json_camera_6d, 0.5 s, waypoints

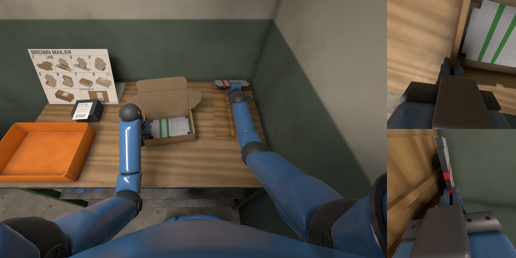R 236 -255 976, 7 -54 84, 0 -84 -54, 10. L -239 47 804, -2 47 88, 99 -12 8, 13. Base. Head -3 56. Camera 1565, 0 -56 -83
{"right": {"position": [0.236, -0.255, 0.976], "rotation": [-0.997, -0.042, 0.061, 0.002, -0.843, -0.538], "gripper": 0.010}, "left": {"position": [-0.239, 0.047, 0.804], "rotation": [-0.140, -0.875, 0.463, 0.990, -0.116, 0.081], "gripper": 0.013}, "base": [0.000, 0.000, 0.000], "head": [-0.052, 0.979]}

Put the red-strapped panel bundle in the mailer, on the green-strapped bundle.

{"right": {"position": [0.251, -0.231, 0.898], "rotation": [-1.000, 0.026, 0.011, -0.028, -0.867, -0.498], "gripper": 0.000}, "left": {"position": [-0.239, 0.047, 0.804], "rotation": [-0.136, -0.874, 0.466, 0.991, -0.111, 0.081], "gripper": 0.000}, "base": [0.000, 0.000, 0.000], "head": [-0.052, 0.979]}
